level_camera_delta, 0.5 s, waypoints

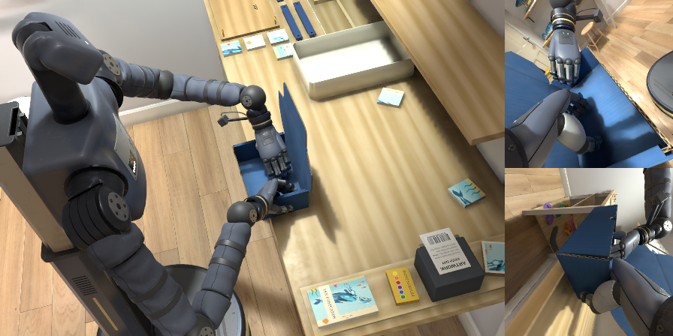R -56 1218 923, 72 67 16, -20 -1 98, 4, tips 17 36 123, 20 54 123, 4 55 124, -12 56 121, -28 57 109. L -103 1232 1067, 9 100 2, -26 0 97, 55, tips 15 -12 124, 21 -83 125, 4 -82 125, -13 -82 121, -27 -84 109. Base. Camera 2030, -10 75 66, 99 13 0

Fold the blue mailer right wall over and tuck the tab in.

R501495501501500500496t501532484i499484493m500488495r500495498l501499500 L498511502500500501507t500506500i501497501m500500500r500500500l500500500 B500500500
